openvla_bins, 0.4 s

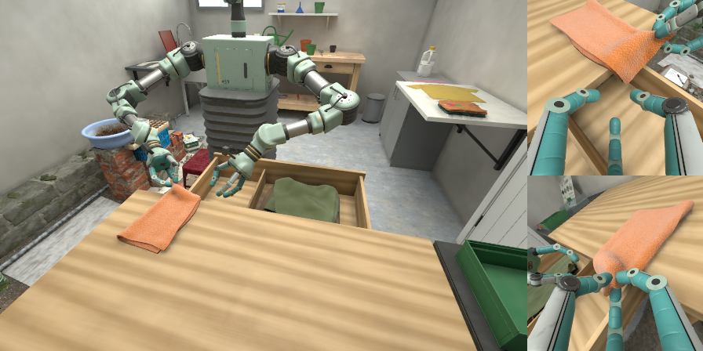R -304 27 807, 56 73 -38, -65 68 35, 6, tips 0 -12 143, 11 3 142, -7 5 141. L -148 49 817, -67 74 2, -71 -65 26, 50, tips 0 33 147, 29 -17 147, -29 -17 147. Base. Camera 1358, 1 -82 -57

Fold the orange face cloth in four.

129 131 136 116 125 128 34 128 128 128 128 128 128 128 128 128 128 128 128 128 128 128 90 128 128 128 128 128 128 128 128 128 128 128 128
